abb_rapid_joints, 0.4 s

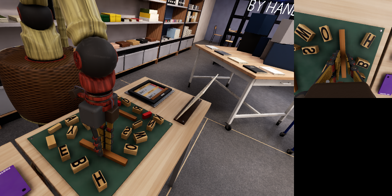R joints 30 28 28 84 0 39 -26, 562 -313 30, 0 0 -100, -8 -100 0, 17. Torso joints 251. Base. Camera 745 -567 411, -21 82 -53, 94 32 12
MoveAbsJ [30.5,28.3,28.0,84.0,-0.2,39.3,-26.0], vmax, fine, tool0;
g_MoveTo 16.5;
Set_torso [250.6];
Set_base [0.0,0.0,0.0];

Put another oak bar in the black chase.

MoveAbsJ [30.4,27.6,27.8,84.3,-0.2,40.0,-26.0], vmax, fine, tool0;
g_MoveTo 13.7;
